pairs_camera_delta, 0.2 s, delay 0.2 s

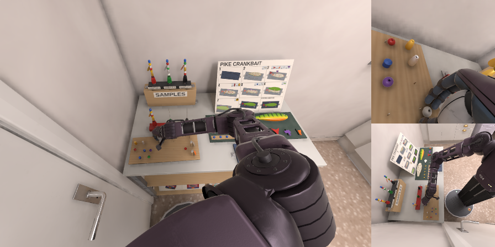R -137 88 735, 0 59 81, -76 -53 39, 20, tips 12 23 105, 20 55 105, 5 55 105, -8 34 55, -18 33 50. Base. Head -34 54. Camera 669, 0 -59 -81

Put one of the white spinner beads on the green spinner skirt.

position x=+0 y=+0 z=+0 rotation rx=+0.0 ry=+0.0 rz=+0.0 grip=-12 thumb thumb_x=+0 thumb_y=+7 thumb_z=+0 index index_x=+0 index_y=-5 index_z=+0 middle middle_x=+0 middle_y=-5 middle_z=+0 ring ring_x=+0 ring_y=+0 ring_z=+0 little little_x=+0 little_y=+0 little_z=+0 | base forward=+0 left=+0 turn_left=+0.0
